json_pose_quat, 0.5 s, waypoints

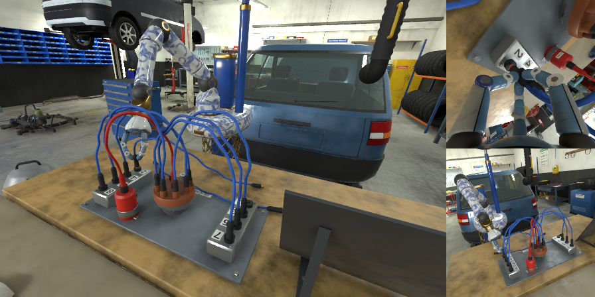R 616 4 105, 51 24 -83, 80 24 56, 10, tips 0 -12 144, 14 3 144, -12 4 144. Base. Camera 1089 559 432, -84 -37 -39, -41 91 3
{"arm": {"position": [0.616, 0.004, 0.105], "rotation": [0.140, 0.561, 0.774, 0.257], "gripper": 0.010, "thumb": [0.000, -0.012, 0.144], "index": [0.014, 0.003, 0.144], "middle": [-0.012, 0.004, 0.144]}, "base": [0.000, 0.000, 0.000]}

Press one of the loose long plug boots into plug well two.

{"arm": {"position": [0.615, 0.004, 0.089], "rotation": [0.167, 0.551, 0.766, 0.285], "gripper": 0.014, "thumb": [0.000, 0.007, 0.132], "index": [-0.016, -0.010, 0.122], "middle": [0.016, -0.010, 0.122]}}
